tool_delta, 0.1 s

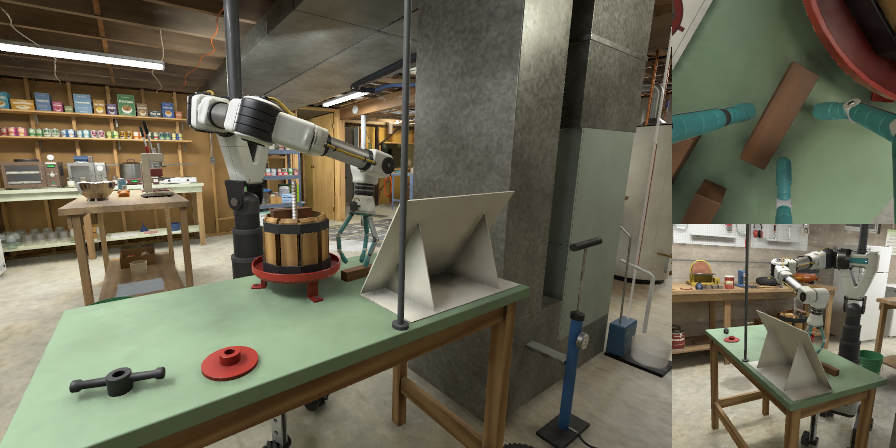R 64 292 983, -10 99 -7, -59 0 80, 60, tips 0 -36 199, 31 18 199, -31 18 199. Base. Camera 342, 0 18 98, 100 1 0

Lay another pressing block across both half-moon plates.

R499500520500500500501t500500500i500500500m500500500 B500500500
